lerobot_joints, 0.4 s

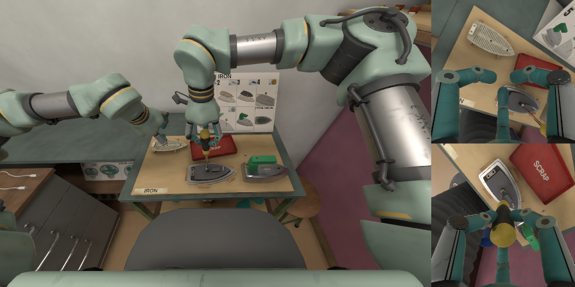R joints 112 9 -96 100 -100 101 -61, 420 34 227, 0 0 -100, 47 -88 0, 25, tips 0 -19 146, 17 10 146, -19 11 147. L joints 96 49 -86 131 -144 108 18, 486 199 196, 48 -2 -88, 77 -47 43, 23, tips 0 20 132, 17 -9 132, -17 -10 132. Torso joints 386. Base. Camera 105 1 559, 67 0 -75, 0 -100 0
{"right_j1.pos": 112.1, "right_j2.pos": 9.1, "right_j3.pos": -96.3, "right_j4.pos": 100.1, "right_j5.pos": -100.4, "right_j6.pos": 100.8, "right_j7.pos": -60.6, "right_grip.pos": 17, "right_thumb_x.pos": 0.0, "right_thumb_y.pos": -18.7, "right_thumb_z.pos": 145.7, "right_index_x.pos": 17.4, "right_index_y.pos": 10.4, "right_index_z.pos": 146.1, "right_middle_x.pos": -19.4, "right_middle_y.pos": 10.9, "right_middle_z.pos": 146.5, "left_j1.pos": 96.0, "left_j2.pos": 49.0, "left_j3.pos": -85.5, "left_j4.pos": 130.9, "left_j5.pos": -144.3, "left_j6.pos": 107.9, "left_j7.pos": 18.4, "left_grip.pos": 16, "left_thumb_x.pos": 0.0, "left_thumb_y.pos": 19.6, "left_thumb_z.pos": 132.4, "left_index_x.pos": 16.7, "left_index_y.pos": -9.5, "left_index_z.pos": 132.4, "left_middle_x.pos": -16.7, "left_middle_y.pos": -9.6, "left_middle_z.pos": 132.5, "t1.pos": 385.8, "forward.pos": 0.0, "left.pos": 0.0, "turn_left.pos": 0.0}

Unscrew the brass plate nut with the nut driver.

{"right_j1.pos": 113.9, "right_j2.pos": 8.9, "right_j3.pos": -98.8, "right_j4.pos": 100.3, "right_j5.pos": -97.5, "right_j6.pos": 97.6, "right_j7.pos": -113.7, "right_grip.pos": 15, "right_thumb_x.pos": 0.0, "right_thumb_y.pos": 10.7, "right_thumb_z.pos": 127.0, "right_index_x.pos": -20.1, "right_index_y.pos": -11.1, "right_index_z.pos": 114.4, "right_middle_x.pos": 20.6, "right_middle_y.pos": -9.1, "right_middle_z.pos": 113.5, "left_j1.pos": 96.0, "left_j2.pos": 49.0, "left_j3.pos": -85.5, "left_j4.pos": 130.8, "left_j5.pos": -144.3, "left_j6.pos": 107.9, "left_j7.pos": 18.4, "left_grip.pos": 16, "left_thumb_x.pos": 0.0, "left_thumb_y.pos": 20.1, "left_thumb_z.pos": 132.0, "left_index_x.pos": 17.2, "left_index_y.pos": -9.5, "left_index_z.pos": 132.1, "left_middle_x.pos": -17.0, "left_middle_y.pos": -9.7, "left_middle_z.pos": 132.3, "t1.pos": 385.7, "forward.pos": 0.1, "left.pos": -0.2, "turn_left.pos": 0.0}
